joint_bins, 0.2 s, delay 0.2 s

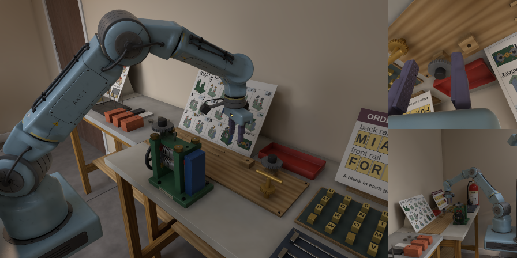R joints 37 39 20 78 -35 76 -12, 594 -248 1023, 1 0 -100, 40 92 0, 43. Torso joints 518. Base. Camera 0 -670 1369, 64 64 -42, 71 -71 -1

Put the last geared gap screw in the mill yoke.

125 154 127 83 114 152 81 153 128 128 128 128
